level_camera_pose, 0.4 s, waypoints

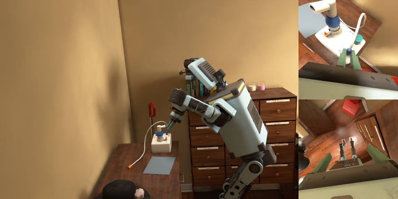R 285 516 2173, 0 100 0, 43 0 91, 110. L 67 717 1888, -65 71 -28, -39 1 92, 14. Base. Camera 837, -2 25 97, 100 10 0
R571629793500600500543500591110 L517679722435571472461501592014 B500500500

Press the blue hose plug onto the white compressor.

L516680722435571472461501592009
